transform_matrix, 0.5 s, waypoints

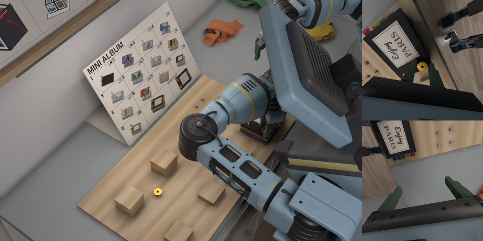R 431 -280 155, 0 -1 -100, 100 0 0, 110. L 342 -84 65, 2 1 -100, -73 68 -1, 31. Base. Camera 15 846 1224, 37 -53 -76, -82 -58 0
right matrix: -0.005 1.000 -0.003 0.431 1.000 0.005 -0.014 -0.280 -0.014 -0.003 -1.000 0.155; gripper: 0.110
left matrix: -0.685 -0.729 0.017 0.342 -0.729 0.685 0.011 -0.084 -0.020 -0.005 -1.000 0.065; gripper: 0.031
base: 0.000 0.000 0.000

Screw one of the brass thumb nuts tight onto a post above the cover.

left matrix: 0.414 -0.910 0.022 0.342 -0.910 -0.414 0.009 -0.083 0.001 -0.024 -1.000 0.065
